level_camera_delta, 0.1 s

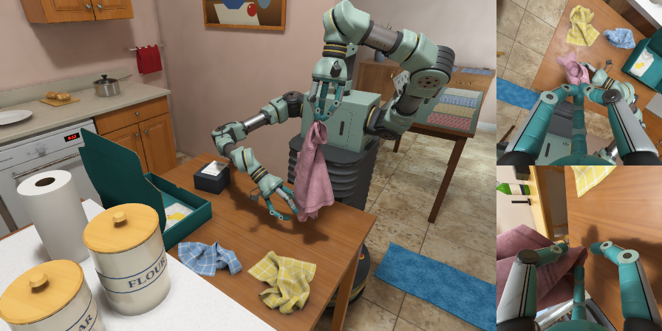R 140 621 773, 66 55 -51, -8 72 69, 40, tips 0 -28 147, 24 14 147, -24 14 146. L 196 279 763, -16 97 -21, -91 -22 -35, 0, tips 0 8 147, 4 -6 148, -6 -5 147. Base. Camera 710, -1 50 87, 100 1 0

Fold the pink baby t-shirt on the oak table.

R512506492501500501500t500500500i500501500m501501500 L500500500500500500547t500468477i465524463m535522464 B500500500
